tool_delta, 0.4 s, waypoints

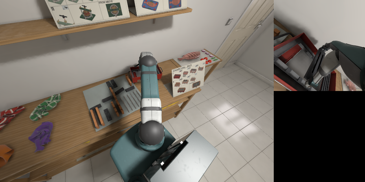R 53 739 880, 17 98 7, -24 -2 97, 96, tips 16 -23 117, 22 114 120, 5 114 122. Base. Head -38 53. Camera 896, 0 80 60, 100 0 0

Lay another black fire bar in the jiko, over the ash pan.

R462500552500497504500t497506501i499484505m500490502
